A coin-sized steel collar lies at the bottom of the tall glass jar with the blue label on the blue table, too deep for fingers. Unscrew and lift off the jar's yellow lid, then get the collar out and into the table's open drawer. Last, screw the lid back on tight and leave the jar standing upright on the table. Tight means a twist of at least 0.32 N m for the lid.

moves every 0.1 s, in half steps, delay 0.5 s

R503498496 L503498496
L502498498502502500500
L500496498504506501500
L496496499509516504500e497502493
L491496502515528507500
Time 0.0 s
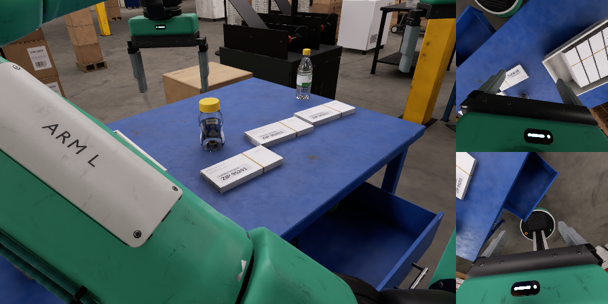C530 R592539381500600500600500491110e674499339 L475547392500600501400500508110e444506304

L489496504521540510500e488506477
L489492506526550515500e487506469
L490488508531558520500e484512465
L494486511532566524500e481518462
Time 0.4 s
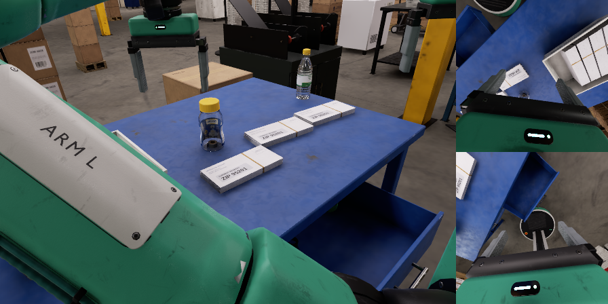C530 R592539381500600500600500491110e674499339 L474547392499600504401499514110e443507303

R502498498 L497480514535572531500e479520461
L504476513536576537500e477526461
L510470512537578543500e477528461
L519468510538578548500e478530463
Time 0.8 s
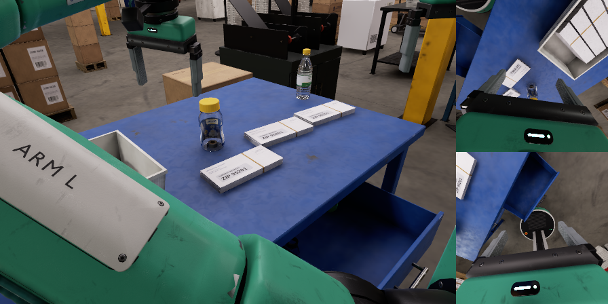C530 R592539380500600500600500491110e674499339 L471546394494597524413483546110e440509296

L525464507538574550500e480534468
L532462502535566551500e483532472
L535462498533560551500e486530479
L537464497530552546500e487526483
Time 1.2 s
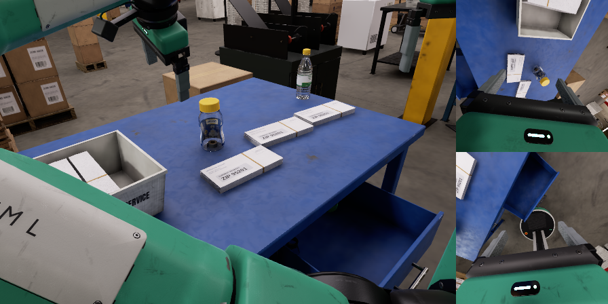C530 R592539381500600500600500491110e674499339 L471541397490585553457449574110e435515287

L534470494525542541500e488524488
L530474493520532532500e492518490
L521482494516522523500e495514495
L513488494510512512500
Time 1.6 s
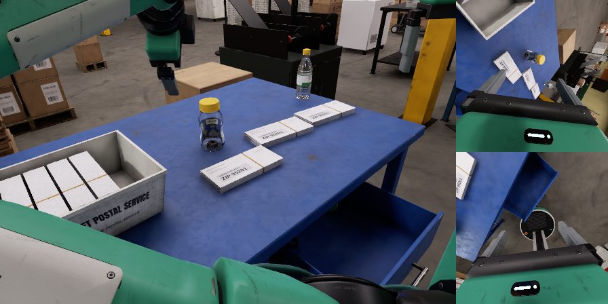C530 R592539381500600500600500491110e674499339 L477534398495564576518425564110e431521281

L507494495503504505500
hold
hold
hold
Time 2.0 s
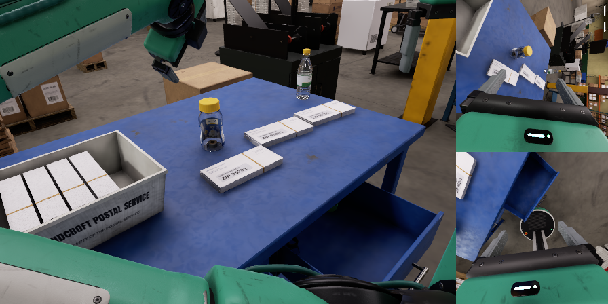C530 R592539381500600500600500491110e674499339 L483529398501551586550425543110e429526278

hold
L503496494
hold
L503496494
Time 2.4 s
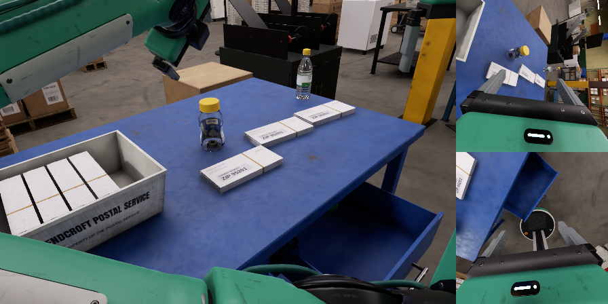C530 R592539381500600500600500491110e674499339 L484529397501549587553426541110e429526278

hold
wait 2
R503498496500520500500 L495508493502500502500
R503498496500542500500 L484520485501498506500
R501498496500564500500e491480484 L470536474500496510500
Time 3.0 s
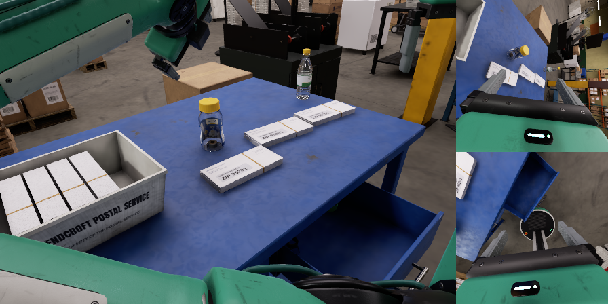C530 R592539381500600500600500491110e674499339 L484528397501549587553426542110e429526278

R500500498500578500500 L461546468500494512500e478568486
R500498498502590500500 L458562466501492516500e491538460
R503498496502598500500 L451576467502490523500e503510440
R505498495500604500500 L456584474501488529500e505500452
R505498497500606500500 L465588491500486533500e501502494
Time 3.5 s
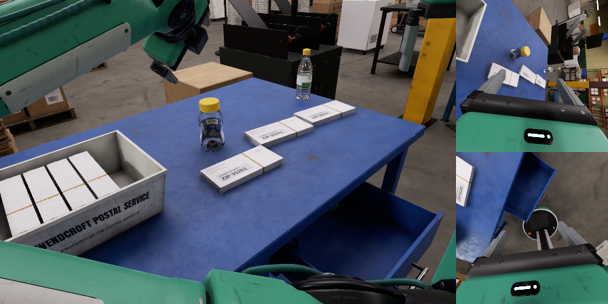C530 R593539381501600500596499471110e673497337 L481531395499549587554427542110e426534277

R502500500500602500500 L481584517500484535500
R502500502500598500500e474468467 L499572538500486533500
R502500500500588500500 L512554547501488529500
R500498498502570500500 L515536541500488522500e491678637
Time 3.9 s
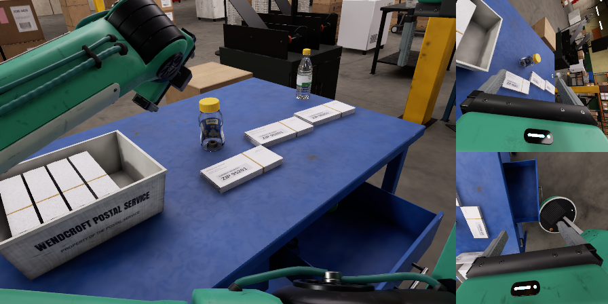C530 R592539380500600500556500417110e670490330 L471546389487547587561434544110e425539267

R501498494502554500500e481484480 L516524534501490516500e512676620
R503496494500548500500e488496490 L518518532501492514500e526634598
R505498495500552500500e496506501 L525516539501494516500
R504496499500574500500e499502506 L535522561502492521500
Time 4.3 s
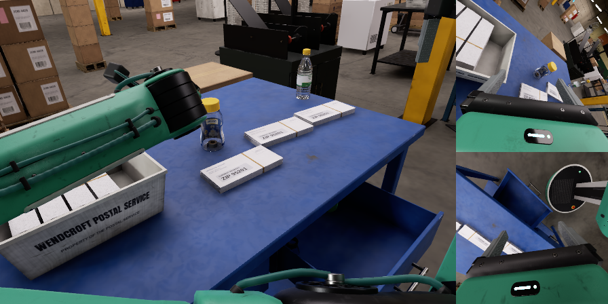C530 R593540381500600500477500403110e665483323 L469564396466541585571452551110e422552284

R504500499500594500500e497502504 L546530582502490525500
R502500498500604500500e494500501 L550530591501488527500
R501498496502604500500e496500501 L553526589503488527500e585564603
R501496494502604500500e497502504 L551524587503490525500e581548588
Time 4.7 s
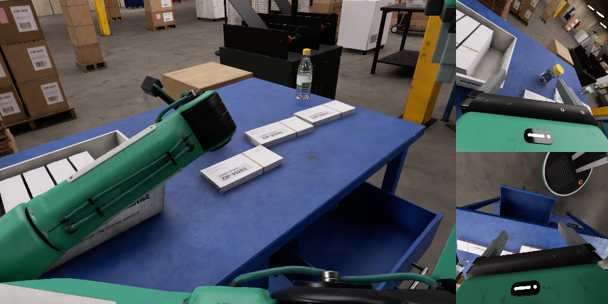C530 R592539380500600500446500416110e663481320 L471569402457537583572459556110e427582306

R503498494500606500500e502506511 L549526588502490525500
R503500496500606500500e498506510 L546526590502490525500
R502500498500606500500e495502505 L544530592502490525500
R502498498500606500500e495502505 L540534591502492523500
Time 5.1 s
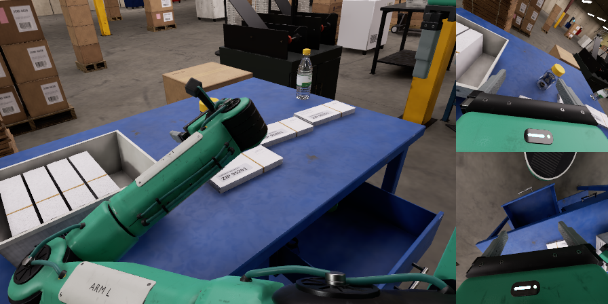C530 R593540381500600500405500469110e663480320 L480575420445528579574472561110e443599330

R501496496500604500500e499502506 L535536588502492523500
R503498496500604500500e497502506 L529538583502492523500
R503498496500600500500e495502503 L525534574502492521500
R503498496500576500500 L517526552501494514500
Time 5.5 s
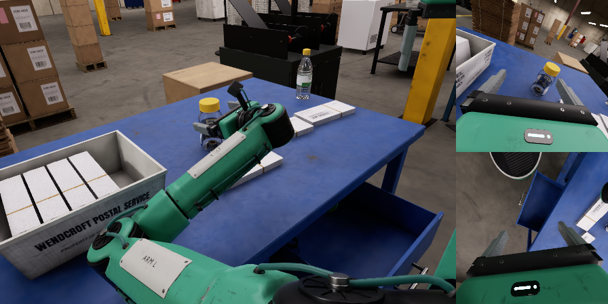C530 R593540381500600500411500545110e663481320 L490581440435516574573485567110e460604346

R500500498500546500500 L509516530501498508500
R497506504500522500500 L500508512
R494512513
R491524527
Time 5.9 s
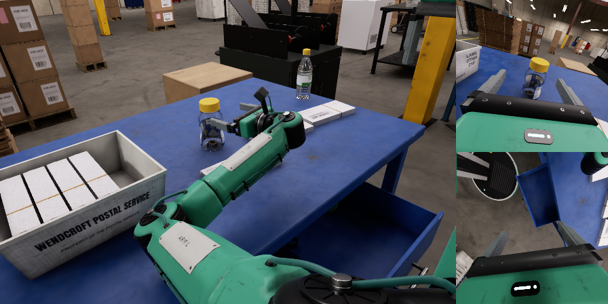C530 R593539381500600500467500595110e663480320 L498589458428504569569496572110e474605357

R489534539 L500498498500500500500
R486538542
R485536538
R489526526
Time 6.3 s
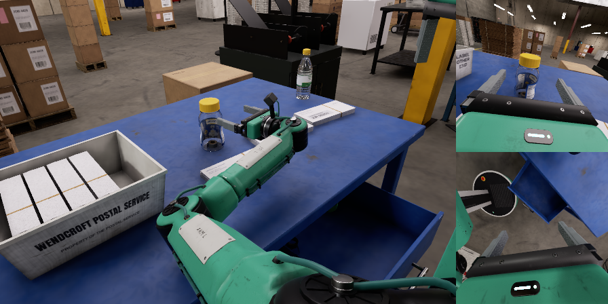C530 R592540382500600500498500600110e660480320 L500592464427500568568500573110e478605359

R495516515502500502500
hold
hold
R502498498 L502498498
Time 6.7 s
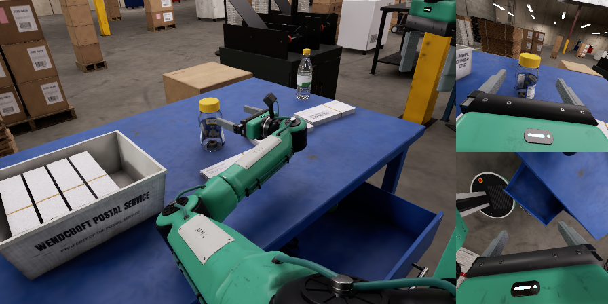C530 R589548390500600500497500600110e656484327 L500593465427500568568500573110e478605359

hold
hold
hold
hold
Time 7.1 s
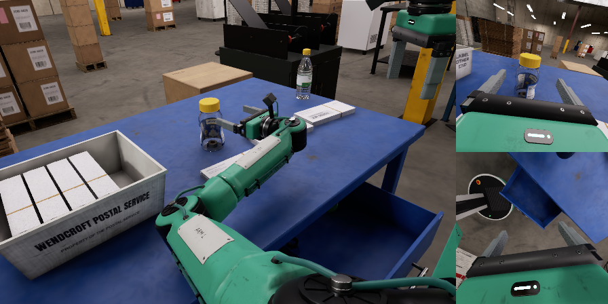C530 R588551393500600500497500600110e655486329 L500593464427500568568500573110e478605359

hold
R503496494
R505496495
R505496495
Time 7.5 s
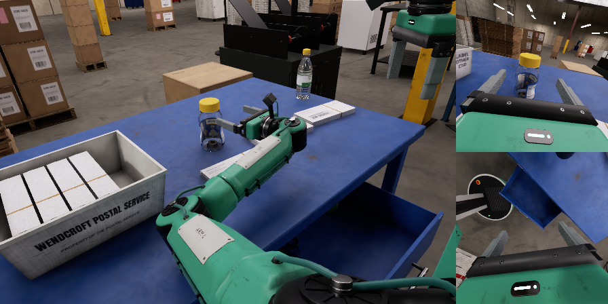C530 R588551394500600500497500600110e655486329 L500593464427500568568500573110e478605359

hold
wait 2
L493502503
L484508511
L467520522
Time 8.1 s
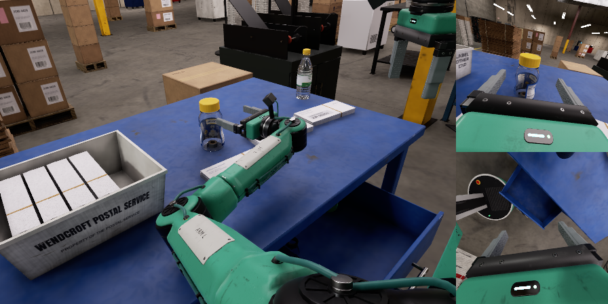C530 R588550393500600500497500600110e655485329 L500593464427500568568500573110e478605359

L455528532500500500497
L444536540
L441536544500500500492
L443534542
L450526541500500500495
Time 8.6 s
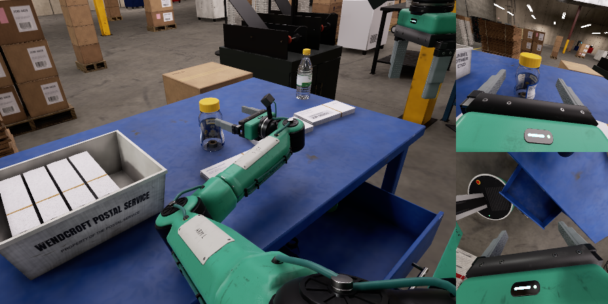C530 R588550393500600500497500600110e655485329 L497594467427500568568500573110e478606358

L456520539
L461514533
L469508527
L478502518
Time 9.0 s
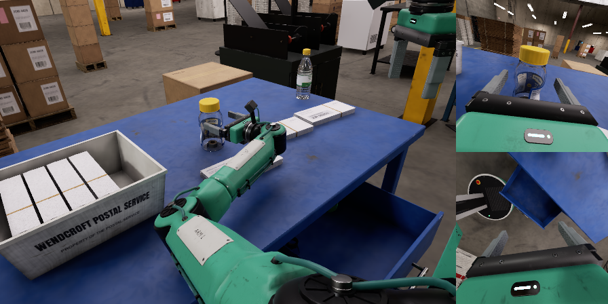C530 R588551393500600500497500600110e655485329 L485602476426500567567500574101e478605359

L488498510
L493496505500500500497
L498496502500500500497
hold
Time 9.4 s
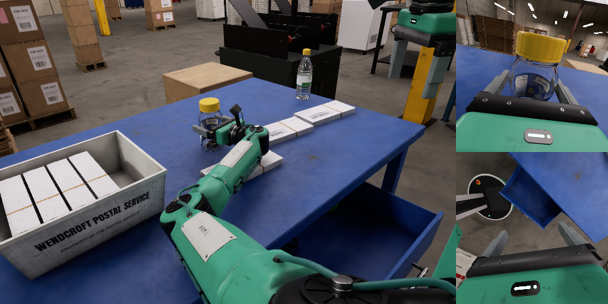C530 R588551393500600500497500600110e655485329 L475607484426500567567500574096e481604361

hold
L500496498502500500460
L500496498502500500460
L503498496500500500460
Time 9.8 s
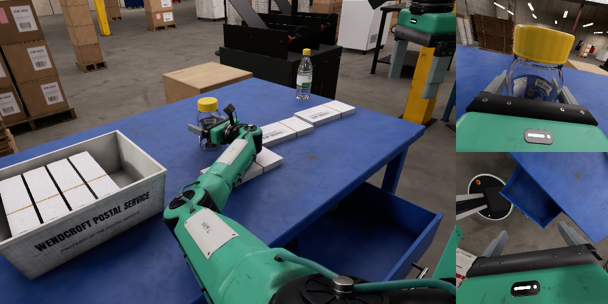C530 R588550393500600500497500600110e655485329 L472608487426500567567500574093e482603362

L503498496500500500490
L503490496500500500490
L502480498500500500490
L502460498
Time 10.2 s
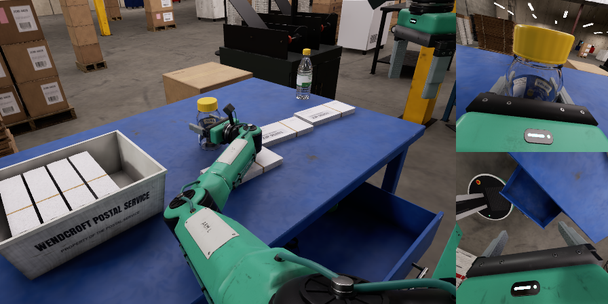C530 R588550393500600500497500600110e655485329 L472608487426500567567500574078e482603362

L501442496
L501438494
L503452496
L502470498
hold
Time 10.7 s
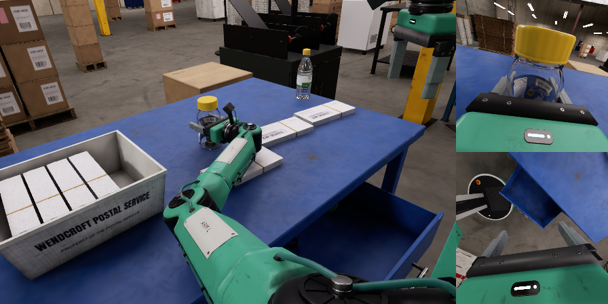C530 R588551393500600500497500600110e655485329 L472605487426500567567500574078e481602362

L503492496
hold
hold
hold
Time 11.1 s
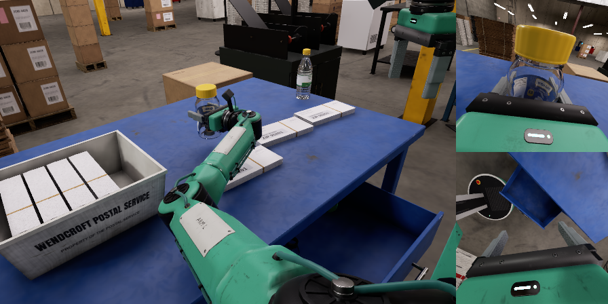C530 R588550393500600500497500600110e655485329 L472596487426500567567499574078e480599362

L512496492498506500500
L523496486498512500500
L540496473500520500500
L558494464502528500500
L571496458500534500500e452510465
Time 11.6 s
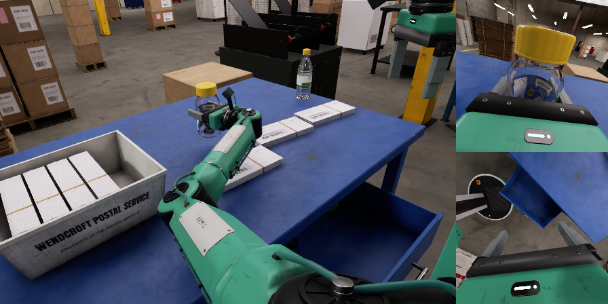C530 R588551393500600500497500600110e655485329 L472595487426500567567499574078e479599362

L577496455500538500500e452504465
L580496452500540500500
L580496452500540500500
L582494452500538500500
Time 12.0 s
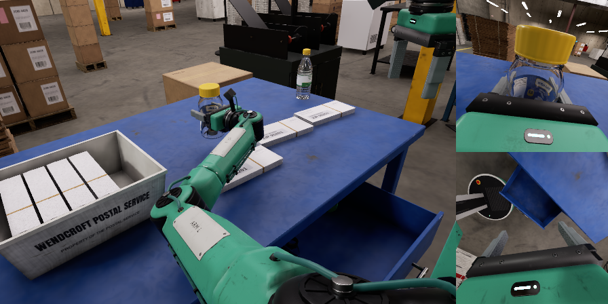C530 R588551393500600500497500600110e655485329 L478595483434500575575500566078e472602357

L582496450500538500500
L582496450500540500500
R500498498 L582498450500540500500
R493500503 L583496448500540500500
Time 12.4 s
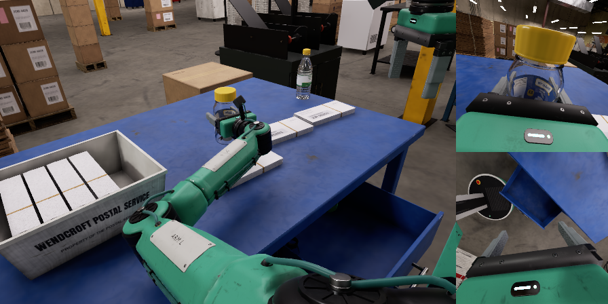C530 R588551393500600500497500600110e655485329 L494595474457500590590500543078e461603348

R486502510 L583496448500540500500
R474506522 L583496448500542500500
R462510532 L583496446500540500500
R448514541 L583496446500540500500
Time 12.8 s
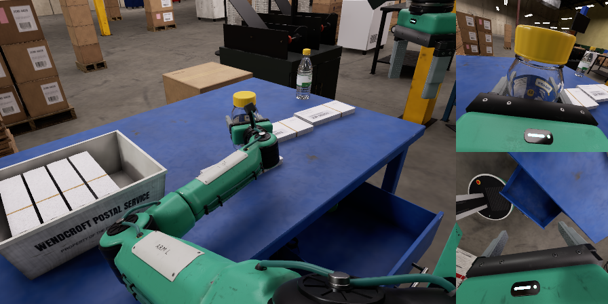C530 R588551393500600500497500600110e655485329 L511595464484500599599500516078e455603342

R443516546 L583496446500540502500
R443518546 L582496444500540502500
R447522543e437556545 L582496442500540500500
R452526538e447562547 L582496442500540500500
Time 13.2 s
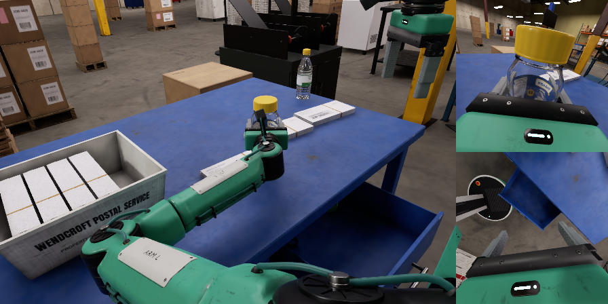C530 R584552397500600500497500600110e649488333 L528595453513500599599499487078e450601338

R457530535e450560541 L582496442500540500500
R462530530e455558536 L577494445500538500500
R469528525e464556532 L568496450500534500500
R479520516e471544523 L550496462500526500500
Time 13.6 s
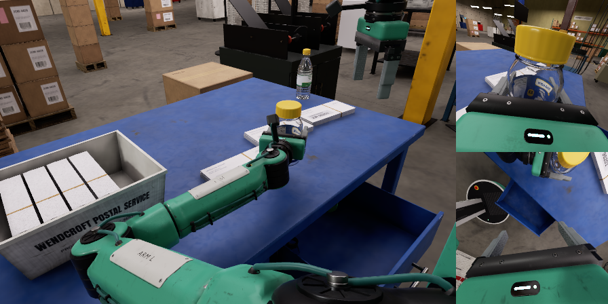C530 R571555407500600500497500600110e635498342 L545595441540500591591500460078e448600336

R488510508 L531496475500516500500
R496502501 L517496487500508500500
R500498498
hold
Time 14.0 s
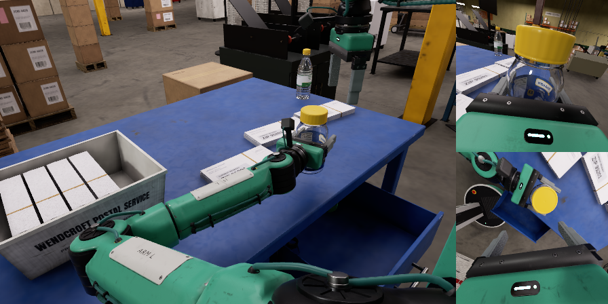C530 R562562415500600500497500600110e627509349 L561595430564500577577500436078e448599338

L502496500500500502500
L500496498
hold
hold
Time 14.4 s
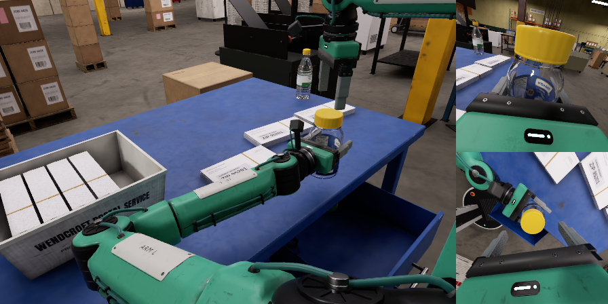C530 R559564418500600500497500600110e624512350 L567595425572499570570500428078e449598338

L502496498
hold
hold
R503508496500500500479
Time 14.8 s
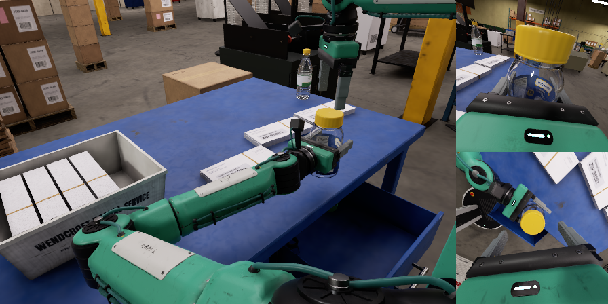C530 R559564418500600500497500600110e625512350 L567595426572500570570500428078e448597338

R503520496500500500475
R505536497
R505546497500500500497
R504548499
R503542496
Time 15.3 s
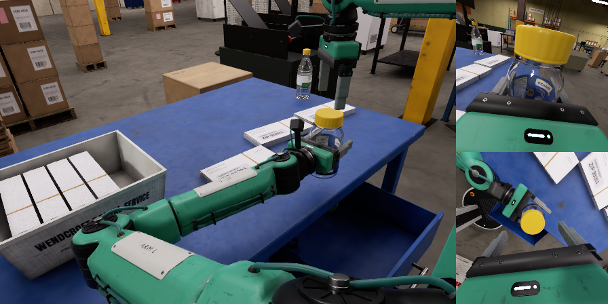C530 R559565418500600500497500600102e625512350 L567595426572500570570500428078e449597339

R503530496
R501518496
R503508496
hold
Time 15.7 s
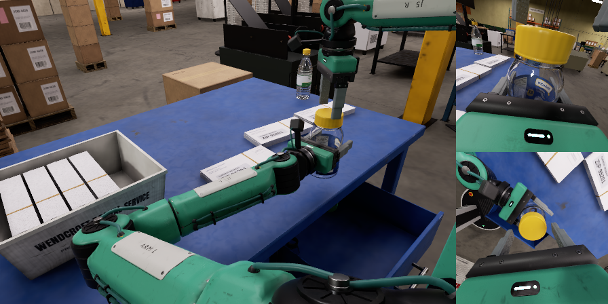C530 R560574418500600500497500600082e626514352 L567595426572500570570500428078e449598339

hold
R501496496500500500460
R501496496500500500460
R501498496500500500460
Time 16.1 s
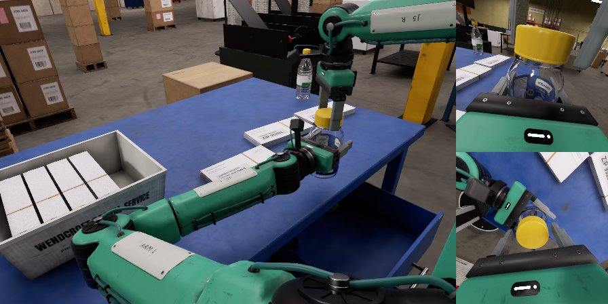C530 R560579418500600500498500600082e627516353 L567595426572500570570500428078e449597339

R503498496500500500490
R503498496500496500490
R503498496500482502490
R503498496500462502500
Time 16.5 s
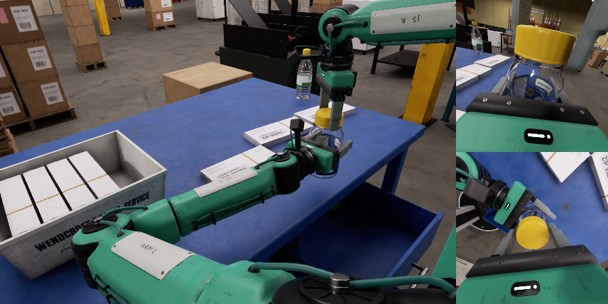C530 R560579418500600500498500600065e627516353 L567595426572500570570500428078e449597339

R503498496500430500500
R503498496502402500500 L505498497500506500500
R503498496502390502500
R503498496502390502500 L503498496
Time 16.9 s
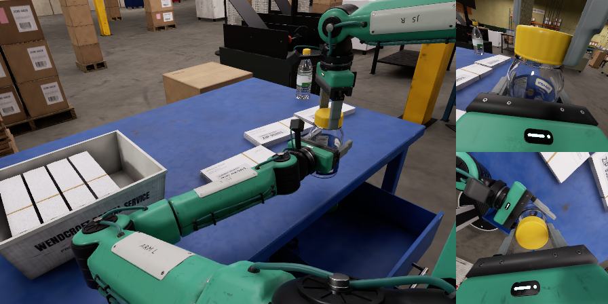C530 R560579418500600500494500600065e627516354 L567595426570500571571500430078e449598339

R501496496502390502500 L503498496
R500496498502390502500e500520512
R500496498500392502500
R500496498502392502500
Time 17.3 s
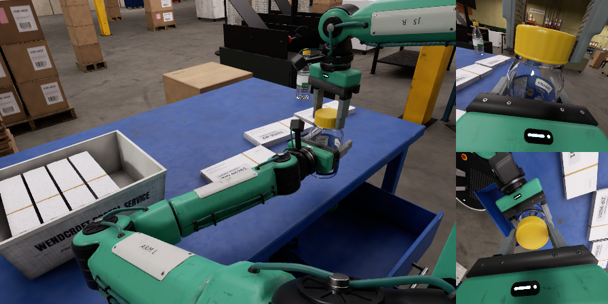C530 R560579418500600500436500577065e629519356 L567595426572500570570500428078e449598339

R500496498502392502500 L505498497
R500496498502392502500
R501498496502390502500 L505500497
R499498496499390504500
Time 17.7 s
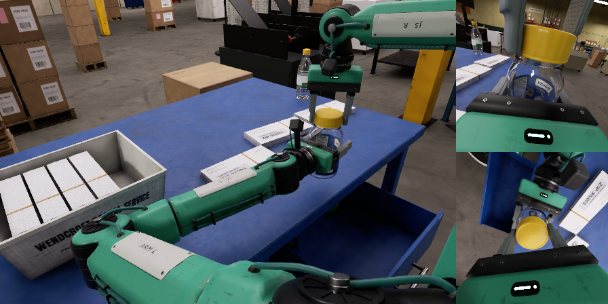C530 R560579418501600500400501508065e631523358 L567595426572500569569500428078e448598338

R499496496499392504500
R499496496500392502500e497516506
R499496496500390502500 L505500497
R499496496500390502500
